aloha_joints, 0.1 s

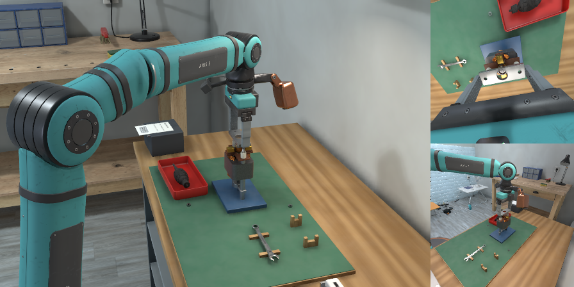R joints -41 6 89 0 85 40, 556 436 199, 0 0 -100, -3 100 0, 91. Camera 218 -686 728, 21 88 -43, 97 -24 -1
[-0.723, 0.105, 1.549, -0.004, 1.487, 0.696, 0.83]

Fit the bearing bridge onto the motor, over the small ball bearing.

[-0.724, 0.106, 1.560, -0.004, 1.475, 0.697, 0.74]
